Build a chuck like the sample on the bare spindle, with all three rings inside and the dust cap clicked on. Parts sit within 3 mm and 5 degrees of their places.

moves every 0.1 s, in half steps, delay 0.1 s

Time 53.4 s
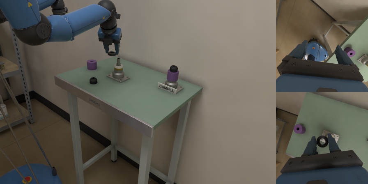C529 R479584498507587548599501484039e431539404 L404588549507600504596494474094e360543479

R518518498498502499500
R504512501
R497506500
hold
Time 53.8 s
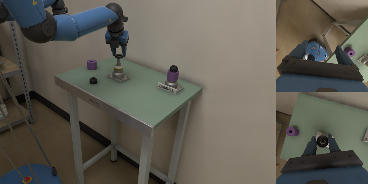C529 R485588498509588547598500481039e434538405 L404588549507600504596494474094e360543479

hold
hold
R500514500
R500528500
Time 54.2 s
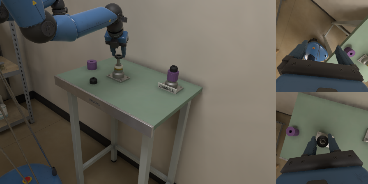C529 R485588498509588547598500481039e433538405 L404588549507600504596494474094e360543479

R500530500
R498528499
R498524499
R498518499
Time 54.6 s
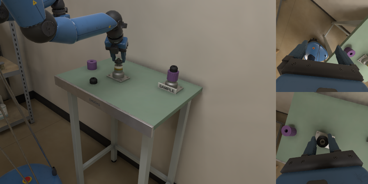C529 R485595498509588547598500481039e433538405 L404588549507600504596494474094e360543479

R500512500
R500508500
hold
hold
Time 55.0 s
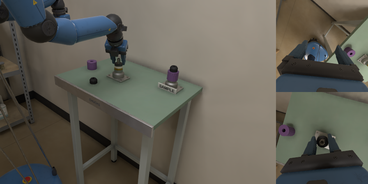C529 R485598498509588547598500481039e434538405 L404588549507600504596494474094e360543479

R500502500500500500528
hold
hold
hold
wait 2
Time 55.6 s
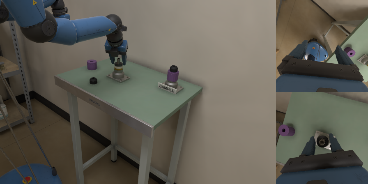C529 R485598498509588547598500481054e434538405 L404588549507600504596494474094e360543479

R498496499
R497480500
R496462502502496501500
R485440511503492500500
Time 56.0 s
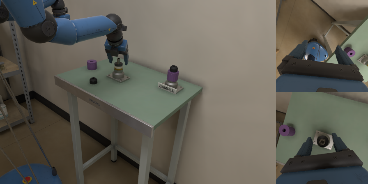C529 R485597498509588547598500481067e433538405 L404588549507600504596494474094e360543479

R469430520503490500503
R447444534503488500500
R428470547503486500500
R419500553503486500500
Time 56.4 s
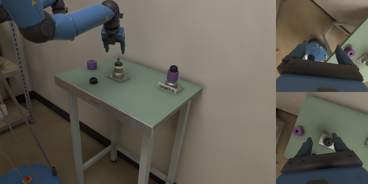C529 R478584502506587550599500488067e432538406 L404588549507600504596494474094e360543479

R417522552502486501500
R420538549502484501500
R426546546504486501500
R435550540504488501500
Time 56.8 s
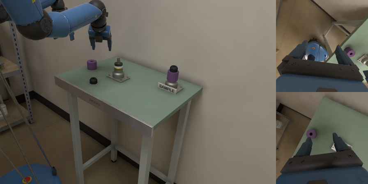C529 R460587514500586551600500499070e428537410 L404588549507600504596494474094e360543479

R444548534503490500500
R462538523502494501500
R479526512502496501500
R491514506
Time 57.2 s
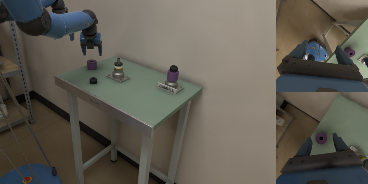C529 R448597521496585552600500506070e426535415 L404588549507600504596494474094e360543479

R496508502
hold
R500502500
hold
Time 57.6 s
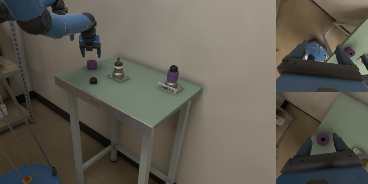C529 R447600522496585553600500507070e426535416 L404588549507600504596494474094e360543479

R500500500
hold
hold
R500514500
R500528500
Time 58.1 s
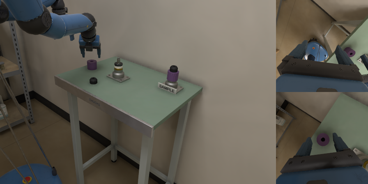C529 R447600522496585553600500507070e426535416 L404588549507600504596494474094e360543479

R500538500
R500542500
R501536498
R501522498500500500483
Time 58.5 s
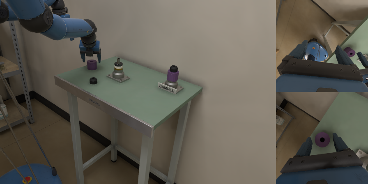C529 R447608522496585553600500507070e427534419 L404588549507600504596494474094e360543479

R500512500
R498506499
R498502499
hold
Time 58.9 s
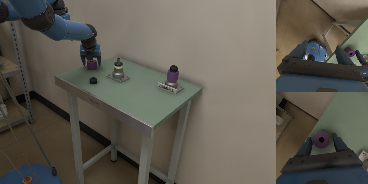C529 R447611522496585553600500507062e427533420 L404588549507600504596494474094e360543479

R500500500500500500460
R500500500500500500460
R501496498500500500490
R506482495500502500490
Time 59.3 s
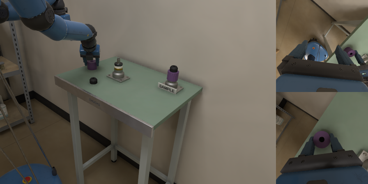C529 R447612522496585553600500507051e427533420 L404588549507600504596494474094e360543479

R518464488500504500490
R533446477500506500500
R550434464500510500500
R561430457500514500500
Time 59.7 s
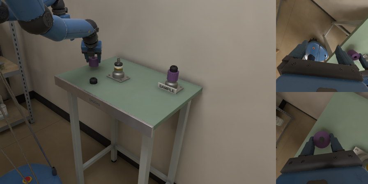C529 R451604519497585553600500505051e427535415 L404588549507600504596494474094e360543479

R568432455500516500500
R569434453500516500500
R571438450498516499500
R577444449498516499500
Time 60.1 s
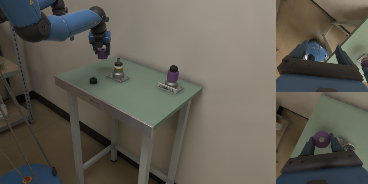C529 R465589510503585553600501493051e428538407 L404588549507600504596494474094e360543479

R577456449500514500500
R566490454500512500500
R552522463500508500500
R529538479500504500500
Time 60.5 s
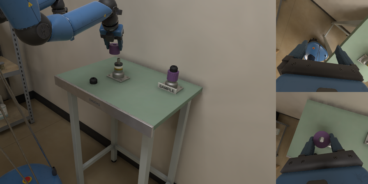C529 R481581499509585552599500483051e431539402 L404588549507600504596494474094e360543479

R509536494
R500524500
R500512500
R500506500
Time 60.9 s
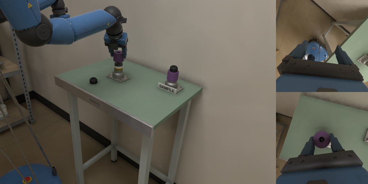C529 R485588496510585552598500481051e431539401 L404588549507600504596494474094e360543479

hold
hold
hold
R498502499
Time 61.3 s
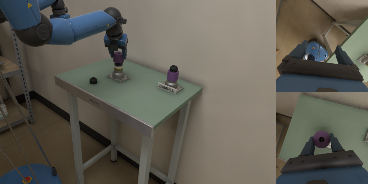C529 R485589496510585552598500481051e431539401 L404588549507600504596494474094e360543479

R498504499
R497508500
R500510500
R500510500
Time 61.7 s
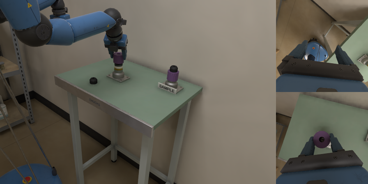C529 R485590496510585552598500481051e431539401 L404588549507600504596494474094e360543479

R500510500
R500510500
R500510500
R500510500
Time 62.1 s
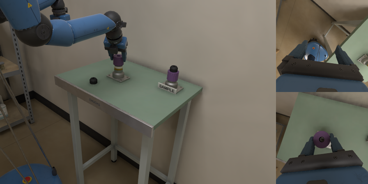C529 R485593496510585552598501481051e431539401 L404588549507600504596494474094e360543479

R500510500
R498510499
R498514499
R500516500
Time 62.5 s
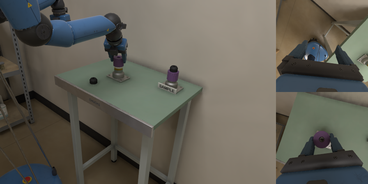C529 R485595496510585552598500481051e431539401 L404588549507600504596494474094e360543479

R500512500
R500510500
R498508499
R498508499
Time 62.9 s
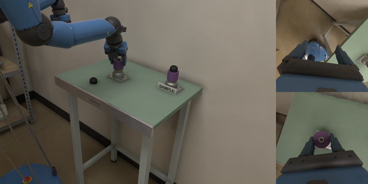C529 R485598496510585552598500481051e432539402 L404588549507600504596494474094e360543479

R500510500
R500508500
R500504500
hold
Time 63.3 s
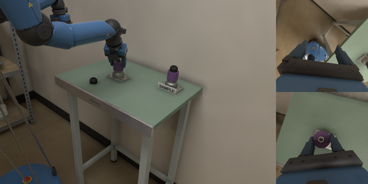C529 R485600496510585552598500481051e432539402 L404588549507600504596494474094e360543479

hold
R498502499500500500527
hold
hold
hold
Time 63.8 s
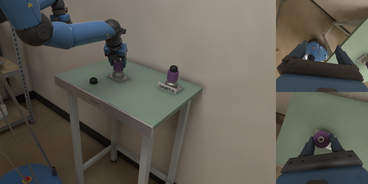C529 R485600496510585552598500481051e432539402 L404588549507600504596494474094e360543479

hold
hold
hold
hold
R500494497
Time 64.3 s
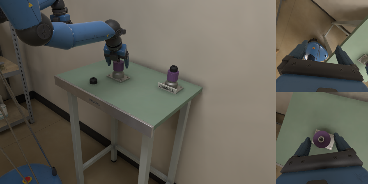C529 R484600496510585552598500481078e432539402 L404588549507600504596494474094e360543479

R496484485
R491474467498500499500
R482460446497498500500
R468452434496496502500
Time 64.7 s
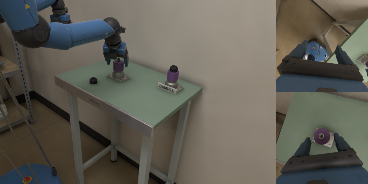C529 R484597493510585552598500481078e430540398 L404588549507600504596494474094e360543479

R448460435494494501500
R431478445494492501476
R418510470494492501500
R417540493494494501500
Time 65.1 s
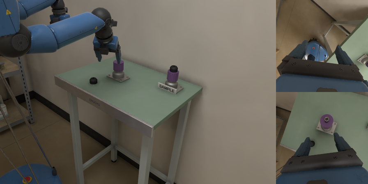C529 R473589479507587549599500485078e421543387 L404588549507600504596494474094e360543479

R431556508494496501500
R451560515496496502500
R472548512
R487530505500498500500
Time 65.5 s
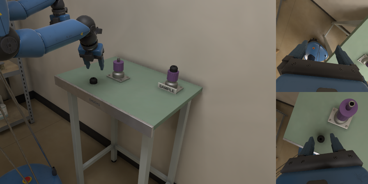C529 R458600479505589546599500489054e417544383 L404588549507600504596494474094e360543479

R494516501
R498508499
R500504500
hold
